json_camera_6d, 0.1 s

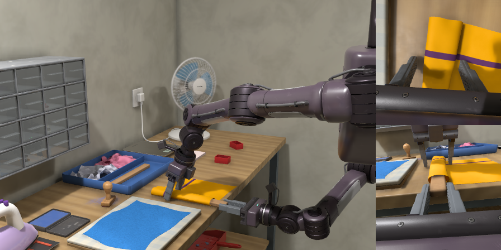R 118 253 1371, -88 -12 45, 47 -21 86, 27. L -50 225 1453, -29 89 36, 43 -21 88, 70. Base. Camera 1405, -1 -97 -24
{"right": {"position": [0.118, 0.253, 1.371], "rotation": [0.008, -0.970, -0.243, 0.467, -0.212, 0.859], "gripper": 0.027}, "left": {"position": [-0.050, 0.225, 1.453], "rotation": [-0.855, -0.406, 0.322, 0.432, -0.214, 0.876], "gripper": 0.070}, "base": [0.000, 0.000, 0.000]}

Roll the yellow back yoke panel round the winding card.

{"right": {"position": [0.118, 0.253, 1.371], "rotation": [0.009, -0.970, -0.244, 0.467, -0.212, 0.859], "gripper": 0.021}, "left": {"position": [-0.051, 0.226, 1.450], "rotation": [-0.855, -0.407, 0.321, 0.431, -0.215, 0.876], "gripper": 0.070}, "base": [0.000, 0.000, 0.000]}
